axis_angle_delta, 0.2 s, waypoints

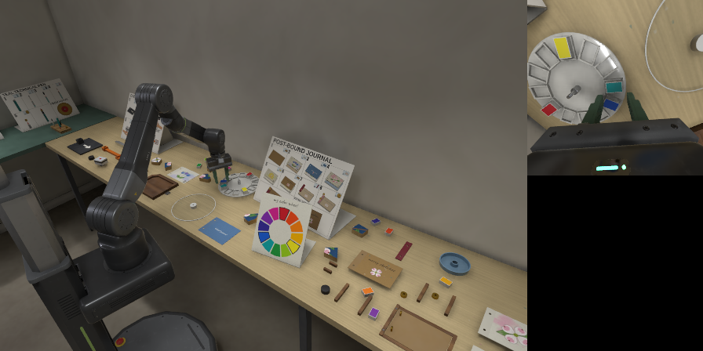R 589 246 54, 0 1 -100, -97 25 0, 43. Base. Camera -40 -1036 928, 48 70 -53, 80 -60 -7

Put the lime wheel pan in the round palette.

position: 2.3 9.4 0.8; rotation: -0.92 -0.06 -0.38 0.5
